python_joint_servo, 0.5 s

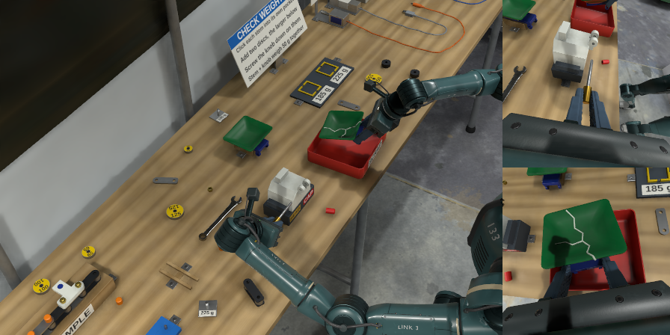R joints 80 65 -70 116 -113 76 44, 520 -281 94, 57 6 -82, 10 -100 0, 49. L joints 74 17 -33 45 -89 102 -73, 603 109 106, -12 -76 -64, -99 15 0, 12. Torso joints 263. Base. Camera 148 1003 1395, 33 -59 -73, -90 -44 -6
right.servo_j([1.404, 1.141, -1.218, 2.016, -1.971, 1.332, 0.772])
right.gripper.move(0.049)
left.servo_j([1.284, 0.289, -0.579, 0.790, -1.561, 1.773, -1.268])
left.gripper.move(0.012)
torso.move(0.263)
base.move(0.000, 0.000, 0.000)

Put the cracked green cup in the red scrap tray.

right.servo_j([1.395, 1.175, -1.213, 2.009, -1.943, 1.321, 0.728])
right.gripper.move(0.039)
left.gripper.move(0.000)
